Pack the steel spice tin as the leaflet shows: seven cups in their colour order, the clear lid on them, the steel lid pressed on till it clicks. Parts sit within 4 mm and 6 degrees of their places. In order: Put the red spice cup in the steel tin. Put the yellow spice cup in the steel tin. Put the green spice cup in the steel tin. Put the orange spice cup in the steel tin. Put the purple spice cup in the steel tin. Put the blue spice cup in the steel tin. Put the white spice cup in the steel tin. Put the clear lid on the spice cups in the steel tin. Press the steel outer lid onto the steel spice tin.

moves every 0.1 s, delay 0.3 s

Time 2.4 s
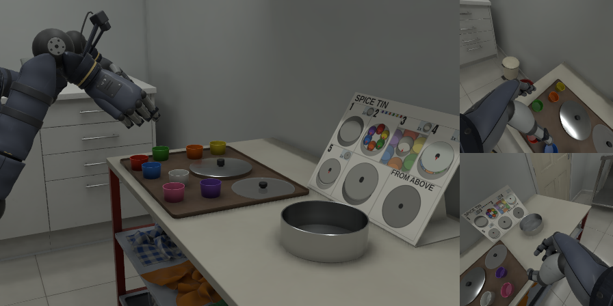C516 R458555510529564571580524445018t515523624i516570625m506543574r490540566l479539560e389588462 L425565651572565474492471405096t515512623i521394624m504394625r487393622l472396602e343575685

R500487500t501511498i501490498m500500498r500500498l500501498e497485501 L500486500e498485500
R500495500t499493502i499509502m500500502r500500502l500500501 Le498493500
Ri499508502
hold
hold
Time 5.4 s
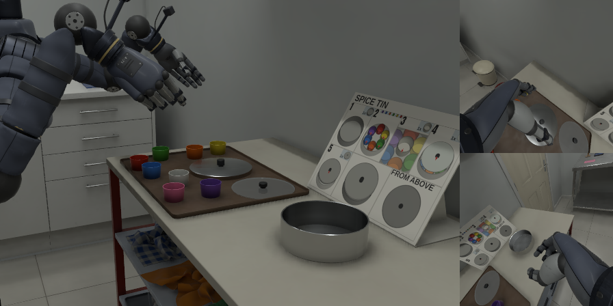C516 R475545496545564562566524428015t515525624i515568625m506543575r490540566l478539560e396576465 L474555648566565462476471408096t515512623i521394624m504394625r487393622l472396602e399564696

L491500544500488500500e479498517
L490500543500489500500
L489499539500490500500
L489499534500492500500
L492500526500494500500
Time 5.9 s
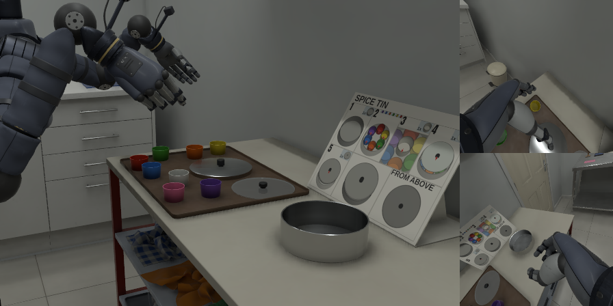C516 R474545496545564562566524429015t515525624i515568625m506543575r490540566l478539560e396576465 L471555670571565474492470405096t515512623i521394624m504394625r487393622l472396602e390563703

L495500517501496500500
L497500509
L499500503500499500500
L500500500
hold
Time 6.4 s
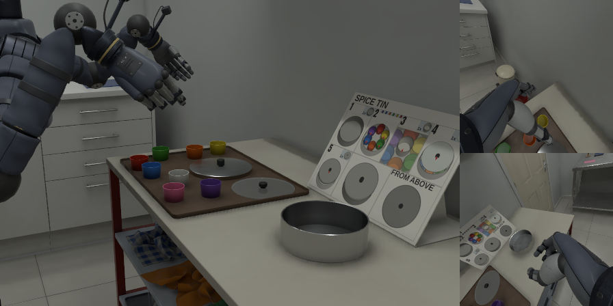C516 R474545497545564562566524428015t515525624i515568625m506543575r490540566l478539560e396576465 L467555685574565483503471404096t515512623i521394624m504394625r487393622l472396602e381563709

hold
R500500501
R501502502500499500500
R503504505499497500500
R504506507498496500500e504504503
R506508510498495500500e507506505
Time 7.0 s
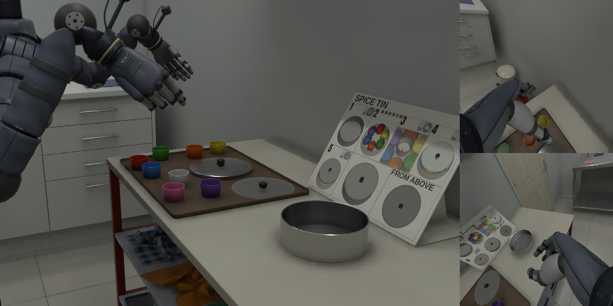C516 R475545497545564563566523429015t515525624i515568625m506543575r490540566l478539560e396576465 L467555685574565483504471405096t515512623i521394624m504394625r487393622l472396602e381563709

R507510513498494500500e507506505
R508512516497493500500e507506506
R508513520496491500500e508508507
R509514523496489499500e509508508
R510515526496488499500e510509509
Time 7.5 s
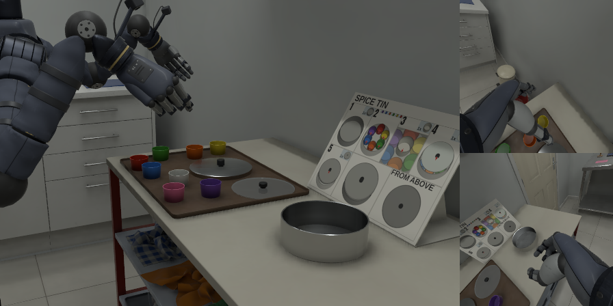C516 R478551503538567564573521435015t515525624i515568625m506543575r490540566l478539560e399579468 L467555685574565483504471404096t515512623i521394624m504394625r487393622l472396602e381563709

R510516530495487498500e512510511
R509516534495486498500e513510512
R508516538494484497500e514510512
R507515541494483496500e515510514
R505515544494482495500e516509515
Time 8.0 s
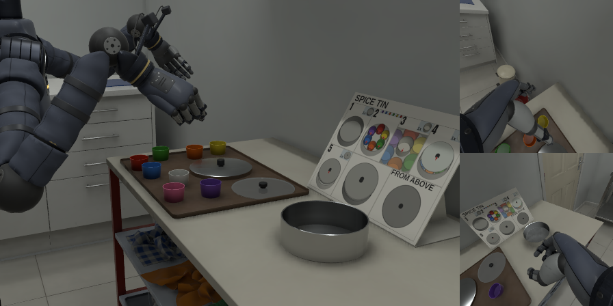C516 R482559519524572565587514453015t515525624i515568625m506543575r490540566l478539560e405584473 L467555685574565483504471404096t515512623i521394624m504394625r487393622l472396602e381563709

R504514548493481494500e518509516
R501512551493480493500e520508518
R498511554492479492500e520507519
R495510555492478490500e520506519
R492508556493477489500e520505520
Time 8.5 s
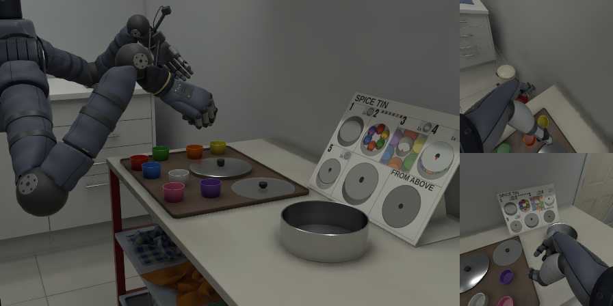C516 R485568544508579561599501485015t515525624i515568625m506543575r490540566l478539560e415589481 L467555685574565483504471404096t515512623i521394624m504394625r487393622l472396602e381563709

R489507557493476489500e521504521
R485506556492476488500e521502521
R481505555492476486500e520500520
R478505554493476485500e520499520
R475505551493476485500e520498520
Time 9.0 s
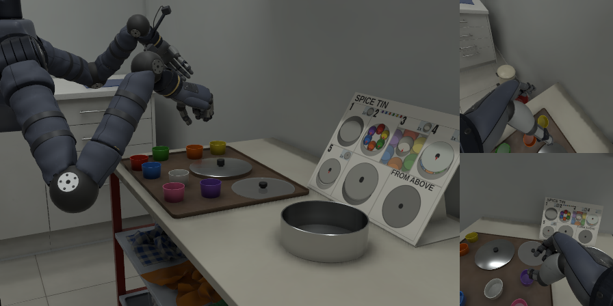C516 R480572571501586551595484526015t515525624i515568625m506543575r490540566l478539560e424591490 L467555685574565483504471404096t515512623i521394624m504394625r487393622l472396602e381563709

R473504548493477485500e519496520
R471504544493477484500e518494519
R470506540493477484500e518493518
R469506537494478484500e517493517
R469506533494479484500e516492516
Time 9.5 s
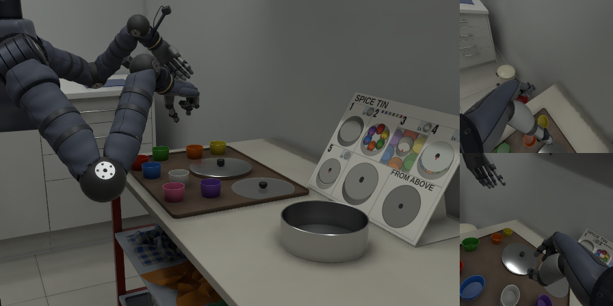C516 R467575599506592538567468567015t515525624i515568625m506543575r490540566l478539560e436589501 L467555685574565483504471404096t515512623i521394624m504394625r487393622l472396602e381563709

R470508528495480485500e514491515
R470508524495481486500e514491513
R472508520495482486500e513490513
R474509516496483487500e511490511
R476509513496485488500e510491510
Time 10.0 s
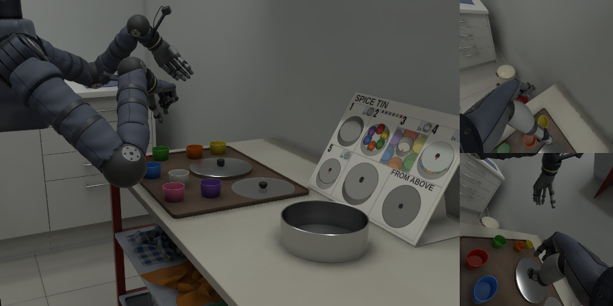C516 R450580618522592531520465591015t515525624i515568625m506543575r490540566l478539560e447584512 L467555685574565483504471404096t515512623i521394624m504394625r487393622l472396602e381563709

R479509511496487489500e509491510
R481508509497488491500e508491508
R484508506497489492500e507493506
R487507504497491493500e506494505
R490505503498493495500e505495504
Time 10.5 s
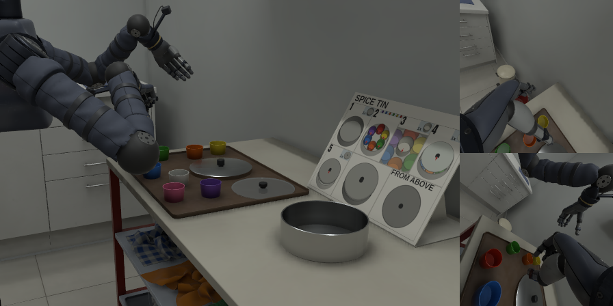C516 R438584625534589532487471595015t515525624i515568625m506543575r490540566l478539560e452579518 L467555685574565483504471405096t515512623i521394624m504394625r487393622l472396602e381563709

R492504502499495496500e503496503
R495503501499496497500
R497501501
hold
R500500500
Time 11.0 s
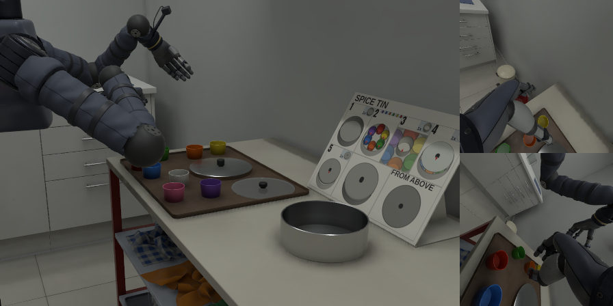C516 R433587627539586533473476593015t515525624i515568625m506543575r490540566l478539560e455577521 L467555685574565483504471405096t515512623i521394624m504394625r487393622l472396602e381563709

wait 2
R500510500500500501500
R501521501500500502500
R501529502500500503500
R501532502500500503500
R500528501499500503500
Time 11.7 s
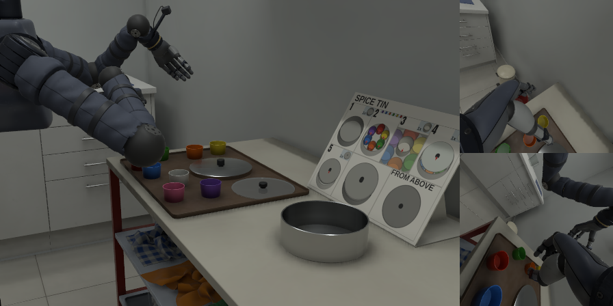C516 R433589627538586533472477593015t515525624i515568625m506543575r490540566l478539560e454577520 L467555685574565483504471405096t515512623i521394624m504394625r487393622l472396602e381563709

R500520500
R500511500
hold
hold
hold
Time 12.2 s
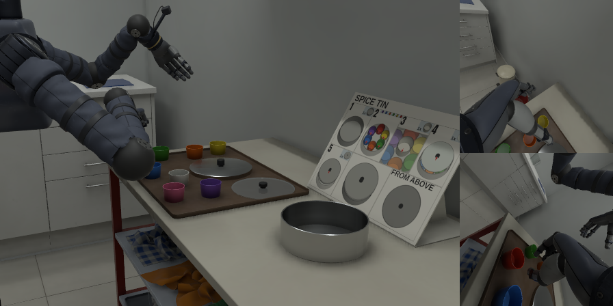C516 R433604628534588532473477593015t515525624i515568625m506543575r490540566l478539560e448584516 L467555685574565483504471405096t515512623i521394624m504394625r487393622l472396602e381563709

hold
R500507500t500505500i500495500
R499516500
R499523499i500494500
R500525499t500504500i500494500
R499521500i500494500
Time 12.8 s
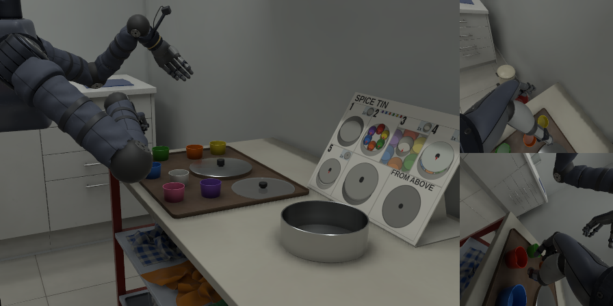C516 R433608628534588532473477593010t515529624i515565626m506543575r490540566l478539560e447585515 L467555685574565483504471405096t515512623i521394624m504394625r487393622l472396602e381563709

R499516500t500503500i501494500
R500508500t500504500i501494500
R500503500500500501500t500504500i501494500
Rt500504500i501494499
Rt500504500
